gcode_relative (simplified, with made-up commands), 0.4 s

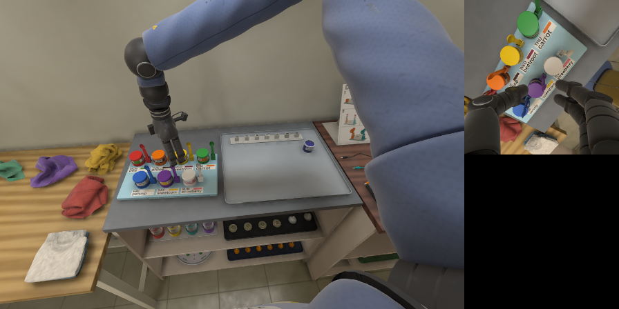R 696 57 175, 0 3 -100, -94 -33 -1, 49, tips 0 -37 176, 15 35 178, -15 35 178. Base. Head -15 46. Camera 135 -24 720, 67 -18 -72, -26 -97 0

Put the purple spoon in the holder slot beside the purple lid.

G91 G1 X40.5 Y-8.5 Z43.3 A0.0 B0.0 C0.0 S49.8
